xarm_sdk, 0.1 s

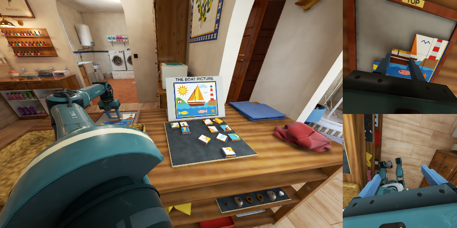R 357 -214 398, 0 0 -100, 0 -100 0, 110. L 115 830 48, 7 12 -99, 88 -47 1, 49. Base. Head 57 30. Camera 79 76 441, 47 73 -50, 84 -55 0
right.set_servo_cartesian([357.1, -214.4, 398.3, -180.0, 0.0, 0.0])
right.set_gripper_position(850)
left.set_servo_cartesian([114.7, 829.9, 48.4, 179.7, -7.9, 62.2])
left.set_gripper_position(379)
base.move(0.0, 0.0, 0.0)
head.move(57.0, 30.0)

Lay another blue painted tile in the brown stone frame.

right.set_servo_cartesian([357.1, -214.4, 398.2, -180.0, 0.0, 0.0])
left.set_servo_cartesian([114.9, 829.7, 47.5, 179.7, -7.9, 62.2])
left.set_gripper_position(334)
base.move(0.1, 0.0, 0.0)
